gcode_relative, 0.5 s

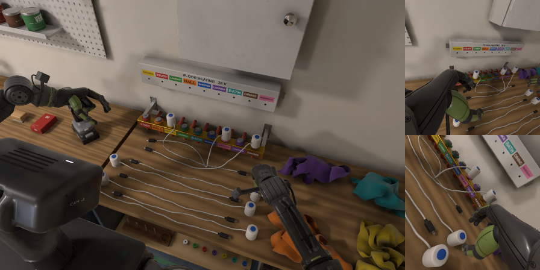R 505 -320 81, 21 -8 -97, 90 40 16, 52, tips 15 13 124, 24 80 126, 6 80 126, -10 40 66, -22 39 60. L 440 219 300, -1 -71 -70, -100 0 1, 51, tips 15 -14 125, 24 -80 125, 6 -80 125, -10 -40 66, -22 -39 59. Base. Camera -59 -299 875, 66 22 -72, 33 -94 1

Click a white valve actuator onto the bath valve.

T1 G91 G1 X-1.1 Y-1.4 Z-37.8 A0.0 B0.1 C-0.5 S49.5
T1 M100 (thumb) 0.0 2.5 0.0
T1 M100 (index) 0.3 -2.7 0.1
T1 M100 (middle) 0.0 -2.4 0.0
T2 G91 G1 X0.0 Y0.0 Z0.0 A0.0 B0.0 C0.0 S51.7
